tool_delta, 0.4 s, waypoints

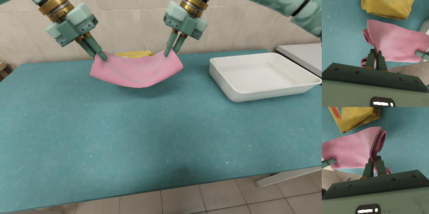R 29 194 404, -40 92 -5, 91 40 12, 11. L -188 194 375, 39 92 5, 91 -40 12, 8. Base. Head -9 49. Camera 398, 0 75 66, 100 0 0

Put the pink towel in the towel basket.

R499500500500500500495 L499500499500500500497 B514373500
